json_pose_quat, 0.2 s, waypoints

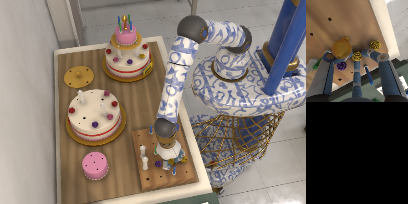R 394 324 63, -12 1 -99, -46 89 6, 24, tips 0 -20 147, 18 10 147, -17 10 147. Base. Camera 580 899 1217, -12 -60 -79, -98 19 0
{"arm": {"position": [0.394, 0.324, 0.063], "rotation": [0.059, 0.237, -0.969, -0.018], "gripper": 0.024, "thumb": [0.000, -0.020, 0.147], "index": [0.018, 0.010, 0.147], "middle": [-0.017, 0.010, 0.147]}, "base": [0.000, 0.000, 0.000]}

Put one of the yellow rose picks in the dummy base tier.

{"arm": {"position": [0.394, 0.325, 0.063], "rotation": [0.061, 0.234, -0.970, -0.020], "gripper": 0.006, "thumb": [0.000, -0.007, 0.141], "index": [0.001, 0.001, 0.138], "middle": [0.000, 0.000, 0.137]}, "base": [0.001, 0.000, 0.001]}
